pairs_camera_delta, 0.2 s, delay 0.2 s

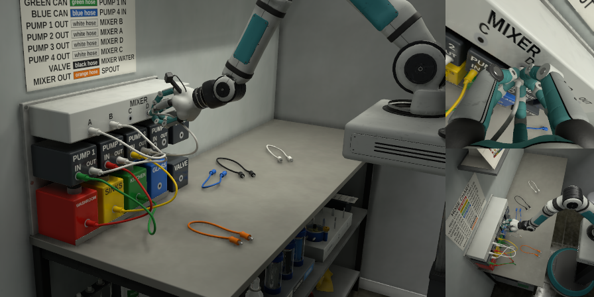R -190 -102 1494, -83 22 51, 54 6 84, 10, tips 0 -13 146, 12 -4 144, 8 10 146, -7 13 146, -14 -5 146. Base. Camera 641, 3 -96 -29

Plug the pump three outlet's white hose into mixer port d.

position x=-8 y=-2 z=+4 rotation rx=-0.1 ry=+0.1 rz=-0.2 grip=+12 thumb thumb_x=+0 thumb_y=+26 thumb_z=-19 index index_x=-28 index_y=+10 index_z=-24 middle middle_x=-22 middle_y=-29 middle_z=-30 ring ring_x=+19 ring_y=-29 ring_z=-28 little little_x=+33 little_y=+11 little_z=-27 | base forward=+0 left=+0 turn_left=+0.0
